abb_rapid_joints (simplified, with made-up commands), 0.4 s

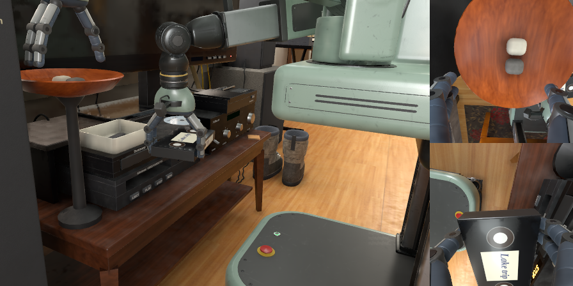R joints -49 79 106 -6 -82 38, 403 198 160, 3 -10 -99, 98 22 0, 97, tips 0 -59 146, 12 55 147, -12 55 147. L joints 23 102 97 0 -102 67, 526 368 365, 0 0 -100, 0 -100 0, 126, tips 0 75 145, 12 -74 147, -12 -74 147. Torso joints 395. Camera -11 830 417, 42 -85 -30, -89 -46 4
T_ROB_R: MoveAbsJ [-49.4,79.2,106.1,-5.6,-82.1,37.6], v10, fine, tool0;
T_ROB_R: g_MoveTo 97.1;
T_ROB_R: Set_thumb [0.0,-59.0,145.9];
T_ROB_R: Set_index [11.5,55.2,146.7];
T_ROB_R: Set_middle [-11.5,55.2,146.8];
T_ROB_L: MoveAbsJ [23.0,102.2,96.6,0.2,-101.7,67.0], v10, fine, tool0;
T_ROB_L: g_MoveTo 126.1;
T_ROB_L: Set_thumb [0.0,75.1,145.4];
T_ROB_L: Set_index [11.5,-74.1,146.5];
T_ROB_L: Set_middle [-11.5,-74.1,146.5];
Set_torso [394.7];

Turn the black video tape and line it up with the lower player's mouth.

T_ROB_R: MoveAbsJ [-49.7,70.8,144.3,-5.7,-73.9,39.2], v400, fine, tool0;
T_ROB_R: g_MoveTo 82.7;
T_ROB_R: Set_thumb [0.0,-32.9,145.8];
T_ROB_R: Set_index [11.5,33.2,146.8];
T_ROB_R: Set_middle [-11.5,33.3,146.8];
